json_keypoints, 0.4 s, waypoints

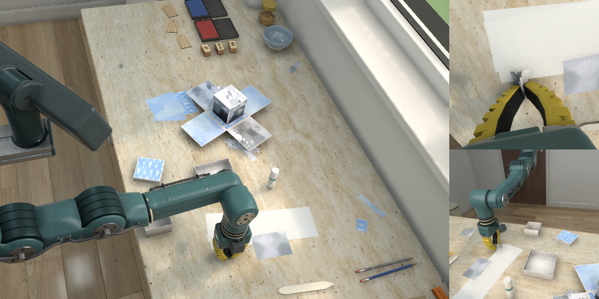R 576 -11 5, 0 0 -100, 100 -2 0, 2. Camera 272 -518 1168, 27 56 -78, 95 -30 11
{"arm": {"points": [576.4, -10.2, 124.7, 565.2, -10.3, 4.7, 587.2, -10.8, 4.6]}}

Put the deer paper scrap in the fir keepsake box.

{"arm": {"points": [575.4, -10.1, 148.6, 562.8, -10.2, 28.6, 586.8, -10.8, 28.5]}}
